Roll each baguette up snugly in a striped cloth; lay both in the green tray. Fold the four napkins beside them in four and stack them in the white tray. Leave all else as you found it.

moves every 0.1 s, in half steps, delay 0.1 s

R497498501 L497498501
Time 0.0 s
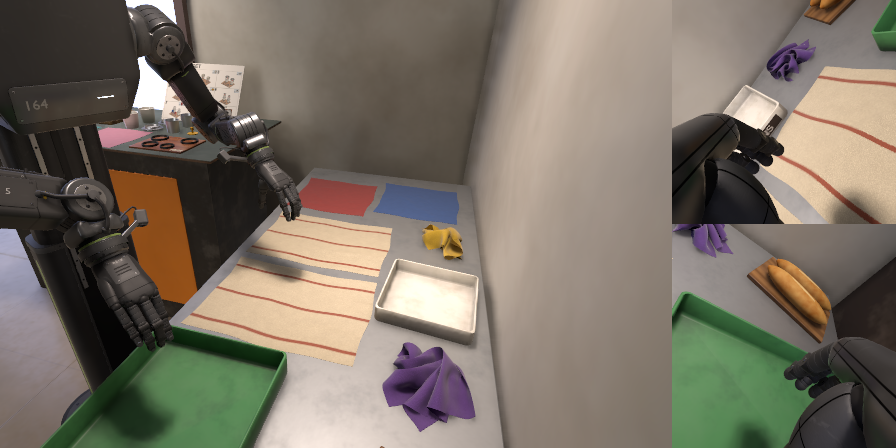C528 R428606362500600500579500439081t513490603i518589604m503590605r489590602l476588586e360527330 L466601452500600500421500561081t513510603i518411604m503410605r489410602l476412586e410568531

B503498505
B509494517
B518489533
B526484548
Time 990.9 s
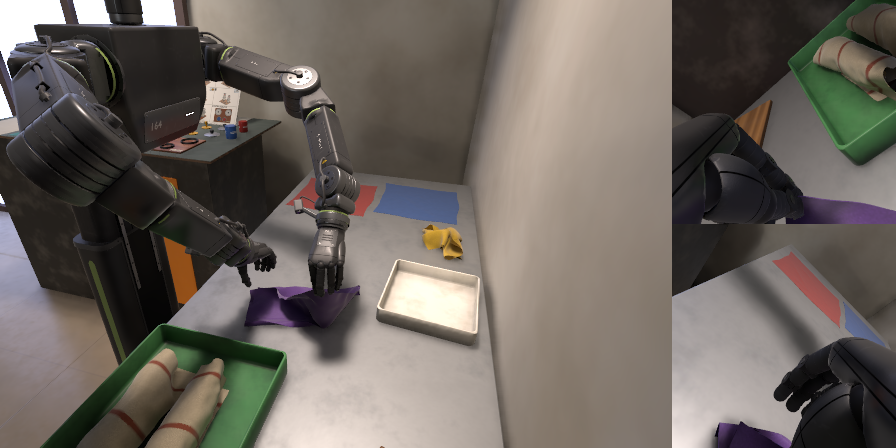C528 R456627424504599513529486595040t513513604i518565605m504566605r490566603l477568592e429532351 L494611391497599487517514598000t511464605i515457605m504456606r489461602l477460592e480536482

hold
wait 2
R500500504497500501500
R501504505496500502500
R504508509492500502500
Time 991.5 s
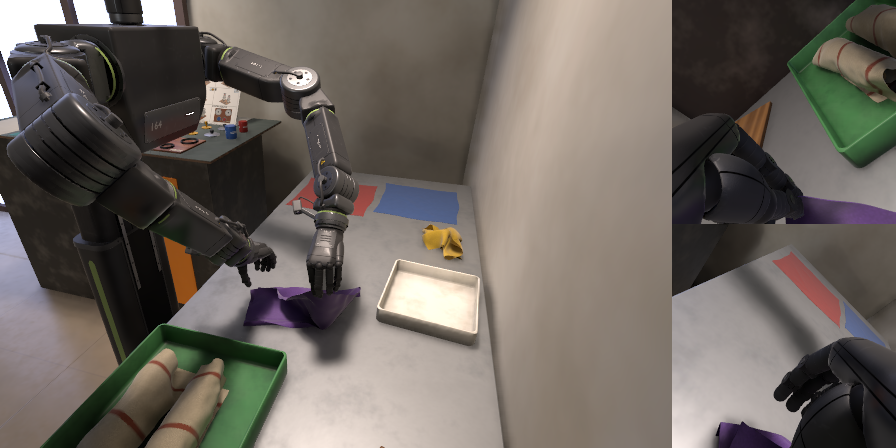C528 R456627424504599513529486595040t513513604i518565605m504566605r490566603l477568592e430532351 L494611390498599486517514598000t511464605i515457605m504456606r489461602l477460592e480537482

R507514511488500505500
R508520514485500505500
R508524514483500506500
R508526514481500505500 L499498502
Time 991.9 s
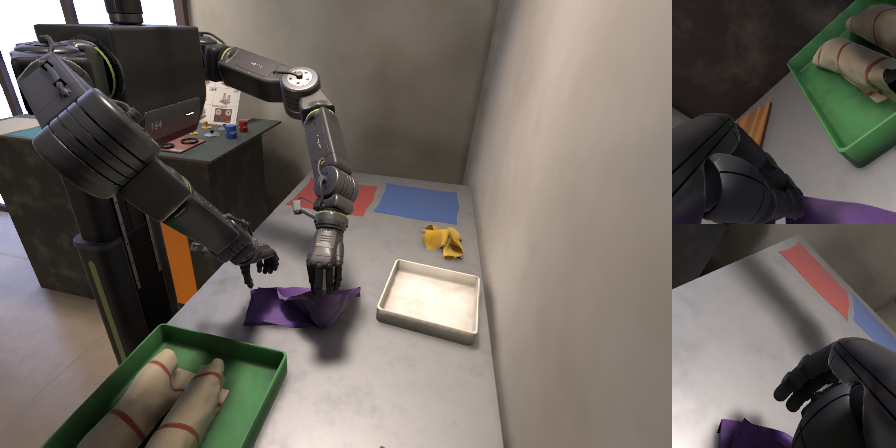C528 R458630425502600508529492595040t513513604i518565605m504566605r490566603l477568592e435531355 L494611390498599486517514598000t511464605i515457605m504456606r489461602l477460592e480537482

R509526512482500503500
R506526510485500503500
R502524508489500503500
R500520504492500502500
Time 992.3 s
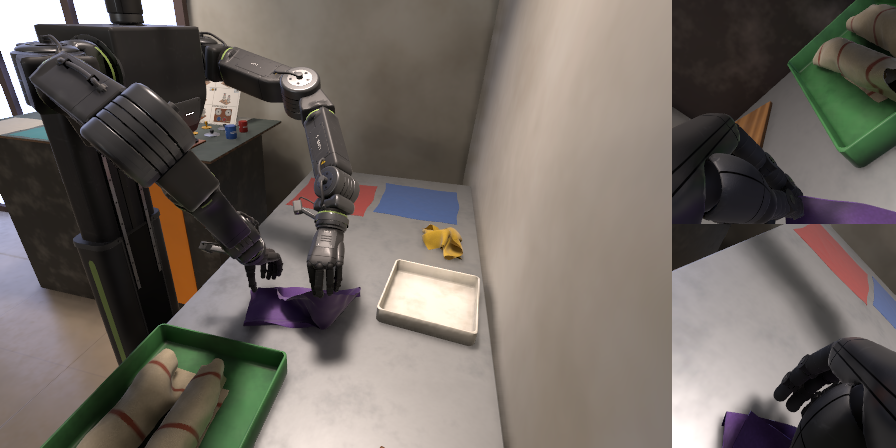C528 R459634427499600498529502596040t513513604i518565605m504566605r490566603l477568592e442531362 L494611390498599486517514598000t511464605i515457605m504456606r489461602l477460592e480537481

R499516502495500501500
R499512502
hold
hold
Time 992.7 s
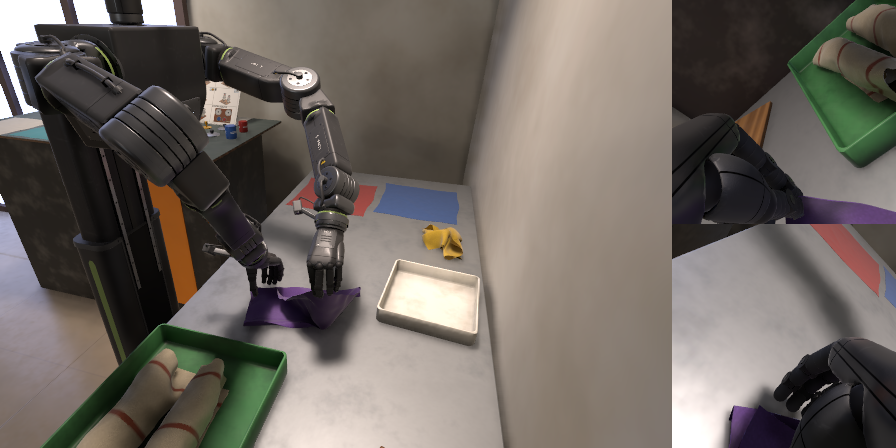C528 R459638427498600494529506596040t513513604i518565605m504566605r490566603l477568592e445532365 L494611390498599486517514598000t511464605i515457605m504456606r489461602l477460592e480537481

R498500503
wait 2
R502500501
R504500500500502500500
R507500500500504500500
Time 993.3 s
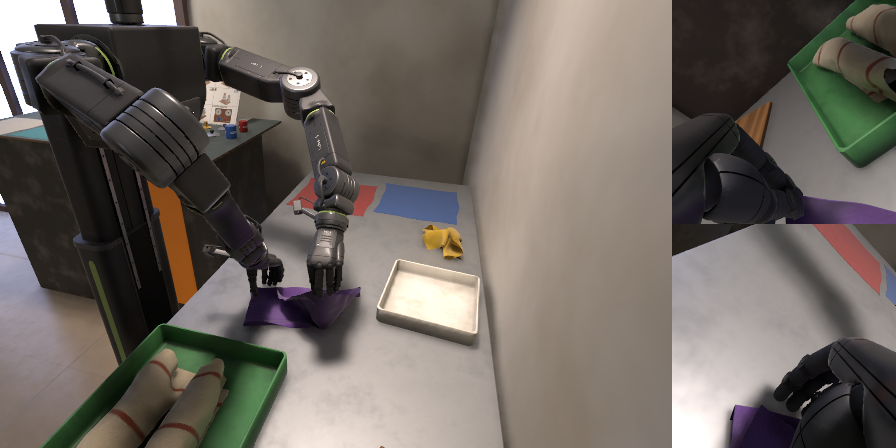C528 R459638427498600494529506596040t513513604i518565605m504566605r490566603l477568592e445533365 L494611390498599486517514598000t511464605i515457605m504456606r489461602l477460592e480537481

R510500499500506500500
R514500496498506499500
R516500496498508499500
R519502495500508500500
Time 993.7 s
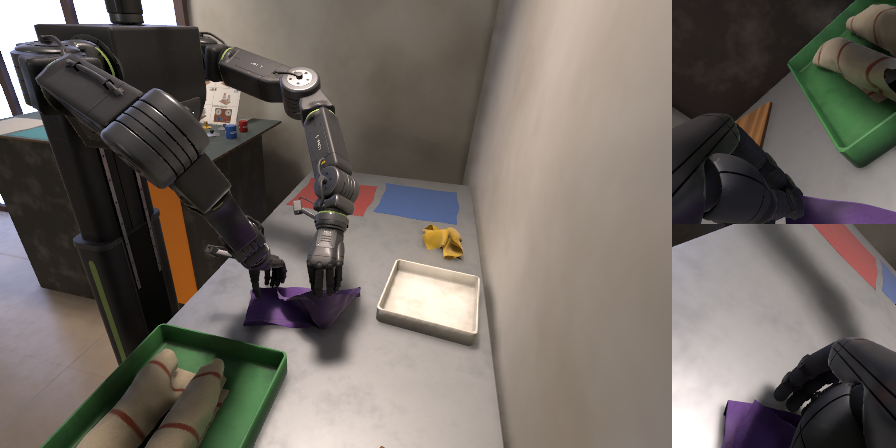C528 R461638426498600494531506595040t513513604i518565605m504566605r490566603l477568592e445533365 L494611390498599486517514598000t511464605i515457605m504456606r489461602l477460592e480537481

R518502497500510500500
R515502497500508500500
R513502498500508500500
R510502499
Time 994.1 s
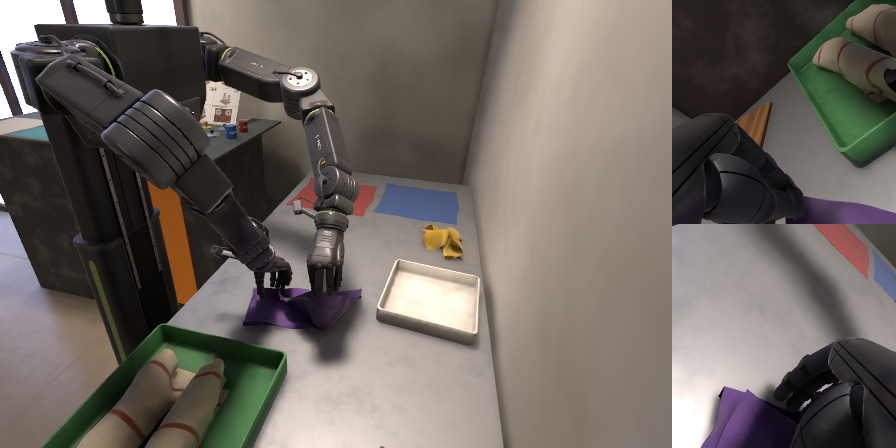C528 R464639425497600494536507593040t513513604i518565605m504566605r490566603l477568592e445533365 L494611390498599486517514598000t511464605i515457605m504456606r489461602l477460592e480537481

R504502500500504500500
R502500501
hold
hold
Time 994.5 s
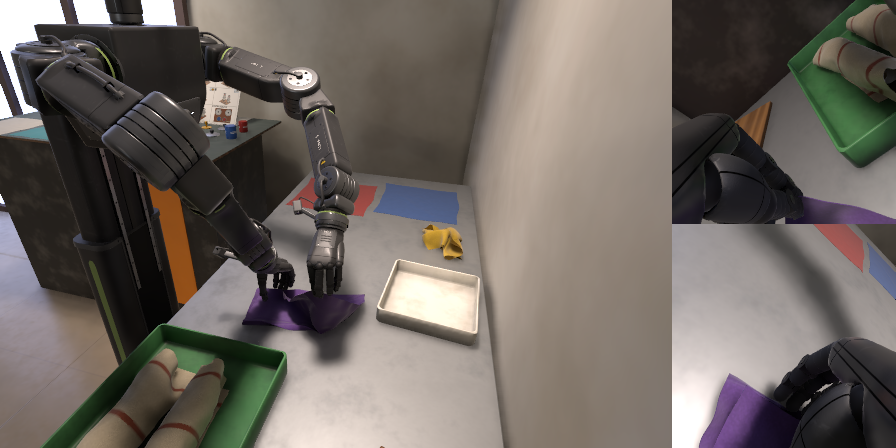C528 R466639425497600494539507592040t513513604i518565605m504566605r490566603l477568592e445534365 L494611390498599486517514598000t511464605i515457605m504456606r489461602l477460592e480537481

hold
Rt500505500i500495500m500495500r500494500l500496500
hold
Ri500495500m500495500r500494499l500496500
Rt500504500i500495500m500495500r500494499l500496500
Rt500504500i500495500m500495500r500494500l500496500
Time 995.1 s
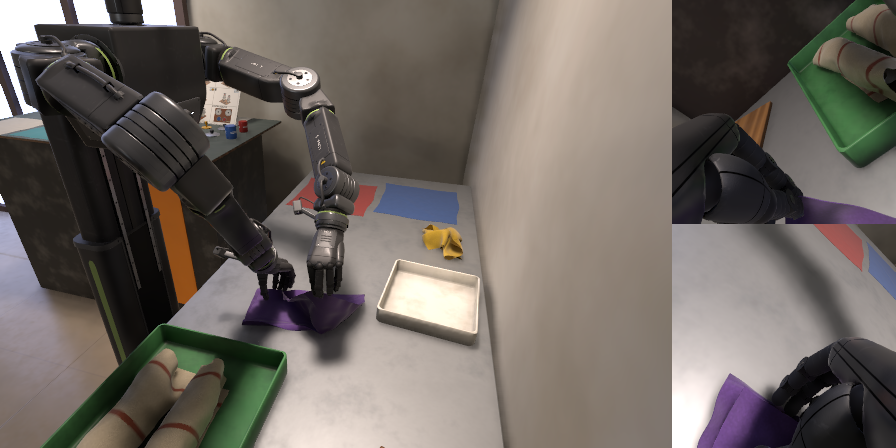C528 R466639425497600494539507592031t513517604i518560605m504561605r490560602l477564592e445534365 L494611390498599486517514598000t511464605i515457605m504456606r489461602l477460592e480537481

Rt500504500i500495500m500495500l500496500
Rt500504500i500495500m500495500r500495500l500495500
Rt500504500i500495500m500495500r500495500l500495500
Rt500504500i500495500m500494500r500495500l500494500
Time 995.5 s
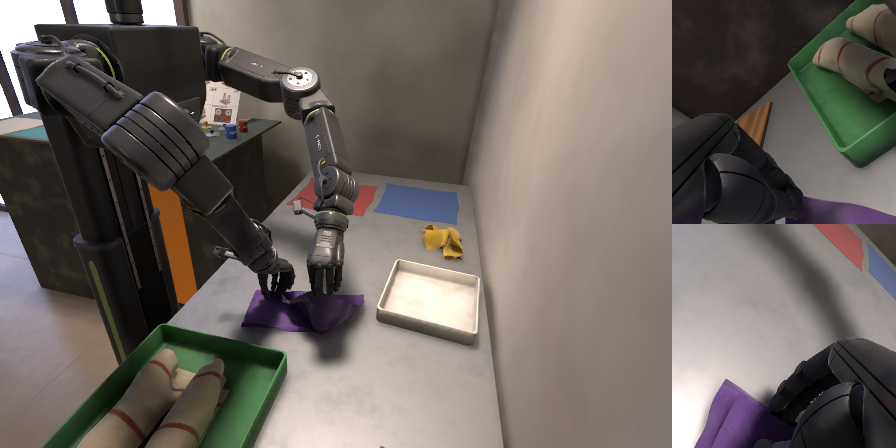C528 R466639425497600494539507592020t513522604i518554605m504554606r490554602l477558592e445534365 L494611390498599486517514598000t511464605i515457605m504456606r489461602l477460592e480537481

Rt500504500i500494500m500494500r500495500l500494500
Rt500504500i500494500m500494500r500495500l500494500
Rt500504500i500494500m500494500r500495500l500494500
Rt500505500i500494499m500494499r500495500l500494500
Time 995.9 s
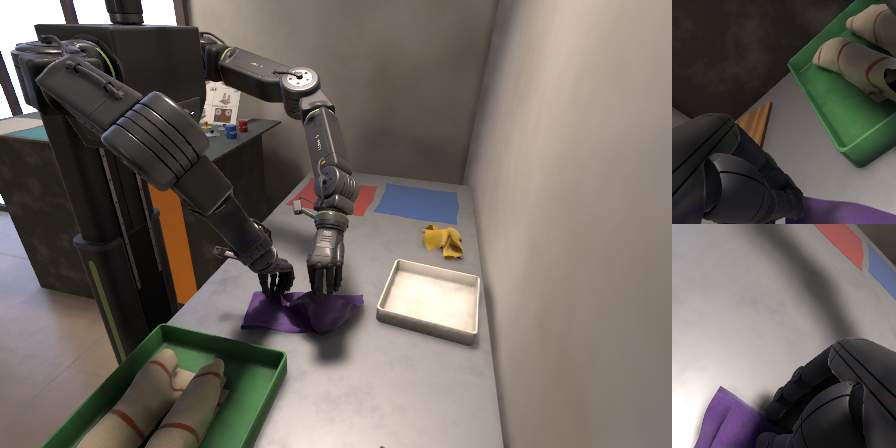C528 R466639425497600494539507592008t513526604i518547606m504547606r490547602l477551592e445534365 L494611390498599486517514598000t511464605i515457605m504456606r489461602l477460592e480537481

Rt499505500i500494499m500494500r500494500l500494500
Rt499505500i500495499m500495500r500494500l501494500
Rt500506500i500495499m500496500l501495499
Rt500508499
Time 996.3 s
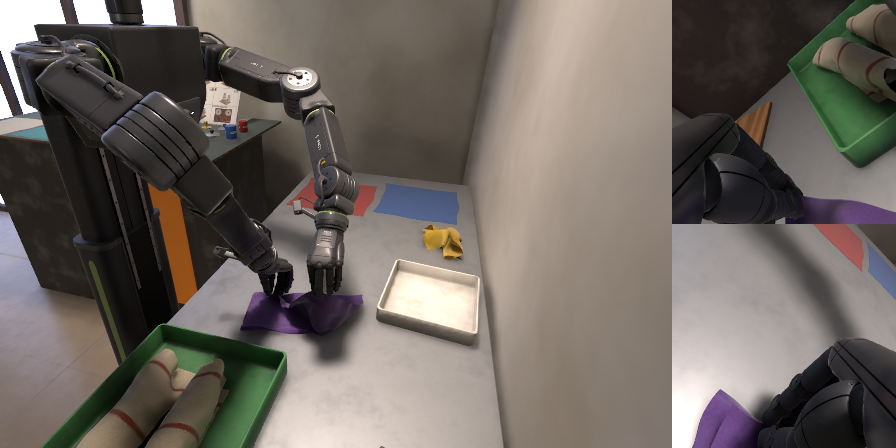C528 R466639425497600494539507592000t513529605i518542606m504541606r489541603l476543592e445534365 L494611390498599486517514598000t511464605i515457605m504456606r489461602l477460592e480537481

Rt501513496i499494498m500495498
Rt502522491i498489495m500493496
Rt503529487i498485493m501491495
hold
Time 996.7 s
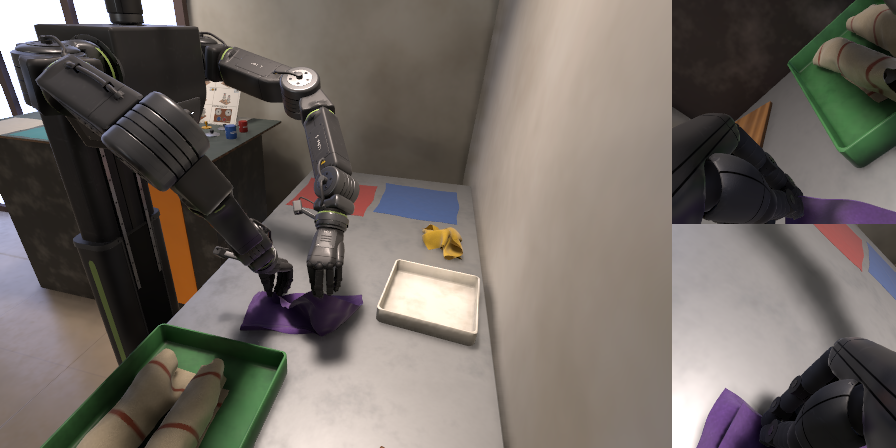C528 R466639425497600494539507592000t513534605i517540605m503539606r489538602l477540591e445534365 L494611390498599486517514598000t511464605i515457605m504456606r489461602l477460592e480537481

hold
hold
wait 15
R499496502
R497494501
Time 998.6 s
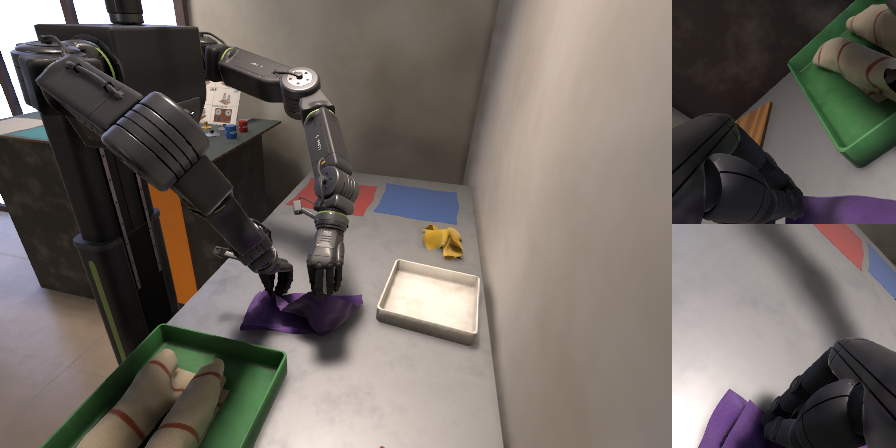C528 R466639425497600494539507592000t512537604i517541605m502539606r489538602l477540591e445534365 L494611390498599486517514598000t511464605i515457605m504456606r489461602l477460592e480537481

R496488500503500499500
R494482499504500498500
R493476500506500497500
R491472499508500495500
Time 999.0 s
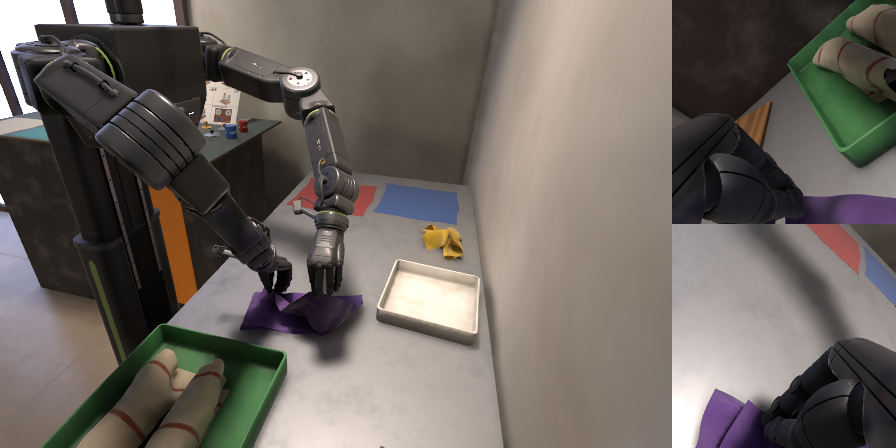C528 R465637425498600495539505592000t512537604i517541605m502539606r489538602l477540591e444533364 L494611390498599486517514598000t511464605i515457605m504456606r489461602l477460592e480537481

R489470498509500496500
R490470497509500496500
R492474498
R494478499506500497500
